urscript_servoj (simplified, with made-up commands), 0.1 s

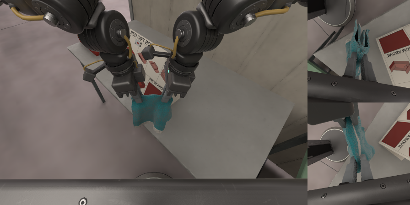R joints 114 17 -88 128 -69 18 117, 380 -37 1106, 0 23 -97, 100 1 0, 10. L joints 114 18 -88 129 -70 19 117, 379 47 1106, 0 -23 -97, 100 0 0, 11. Torso joints 755. Base. Head 0 55. Camera 123 0 1440, 57 0 -82, 0 -100 0
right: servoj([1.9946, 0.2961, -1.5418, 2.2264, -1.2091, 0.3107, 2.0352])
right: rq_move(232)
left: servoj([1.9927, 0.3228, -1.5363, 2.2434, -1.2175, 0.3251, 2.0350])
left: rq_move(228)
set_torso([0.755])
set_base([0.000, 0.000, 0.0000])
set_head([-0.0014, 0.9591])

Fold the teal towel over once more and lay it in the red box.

right: servoj([1.9952, 0.2961, -1.5419, 2.2259, -1.2102, 0.3125, 2.0334])
right: rq_move(241)
left: servoj([1.9934, 0.3234, -1.5364, 2.2439, -1.2186, 0.3262, 2.0352])
left: rq_move(241)
set_base([0.000, 0.000, 0.0256])
